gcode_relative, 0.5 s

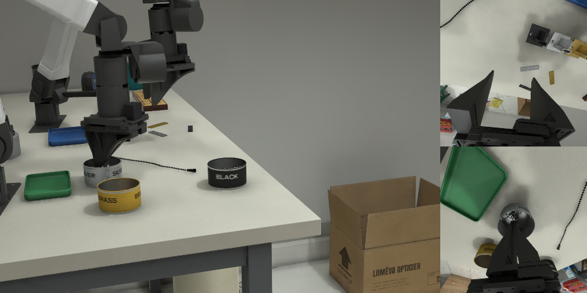R 243 -230 43, 0 1 -100, 50 87 1, 3. L 339 55 104, 4 1 -100, -24 97 0, 75. Camera 371 -1332 363, 9 96 -27, 99 -10 -3

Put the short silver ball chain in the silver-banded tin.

T1 G91 G1 X4.5 Y1.8 Z-2.6 A0.2 B-0.9 C0.0 S21.5
